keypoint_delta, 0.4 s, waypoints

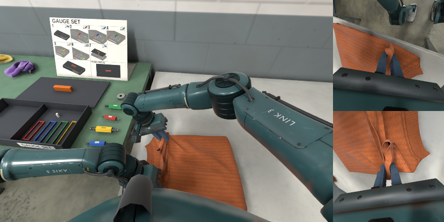R -9 531 358, 49 87 -6, -86 49 10, 12. L -27 530 165, 50 86 -6, -86 50 10, 11. Base. Head -9 46. Camera 1370, 0 72 70, 100 0 0

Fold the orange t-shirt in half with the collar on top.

R498500500510495499492505501 L498500501491506499510495497 B500500500 E500501
